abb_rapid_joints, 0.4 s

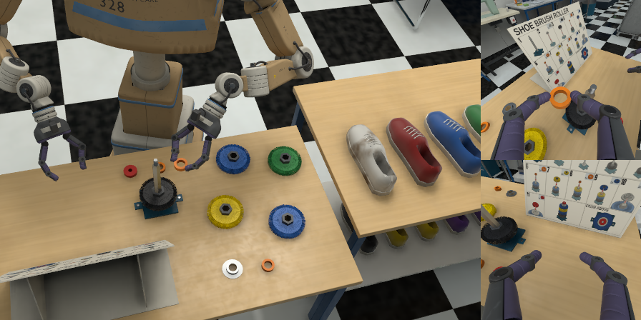R joints 15 36 -41 111 -28 -41 140, 425 -137 148, 60 45 -66, 60 -80 0, 62, tips 0 -40 146, 0 39 147. L joints 1 35 -18 132 -39 -50 147, 405 173 236, 72 -40 -57, -50 -87 -1, 30, tips 0 23 146, 0 -24 146. Torso joints 617. Base. Camera 1205 317 1381, -59 1 -81, -11 99 9
T_ROB_R: MoveAbsJ [14.8,36.3,-40.8,111.0,-28.3,-40.6,140.3], vmax, fine, tool0;
T_ROB_R: g_MoveTo 61.6;
T_ROB_R: Set_thumb [0.0,-39.6,146.0];
T_ROB_R: Set_index [0.0,38.6,146.8];
T_ROB_L: MoveAbsJ [1.5,35.4,-18.5,131.7,-39.3,-49.9,147.0], vmax, fine, tool0;
T_ROB_L: g_MoveTo 30.4;
T_ROB_L: Set_thumb [0.0,23.0,146.1];
T_ROB_L: Set_index [0.0,-24.0,146.1];
Set_torso [617.3];
Set_base [0.0,0.0,0.0];

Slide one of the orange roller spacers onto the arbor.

T_ROB_R: g_MoveTo 62.1;
T_ROB_R: Set_thumb [0.0,-40.2,145.9];
T_ROB_R: Set_index [0.0,39.3,146.7];
T_ROB_L: MoveAbsJ [7.5,28.5,-25.9,130.9,-43.4,-54.5,147.0], vmax, fine, tool0;
T_ROB_L: g_MoveTo 15.7;
T_ROB_L: Set_thumb [0.0,16.0,143.8];
T_ROB_L: Set_index [0.0,-13.9,143.0];
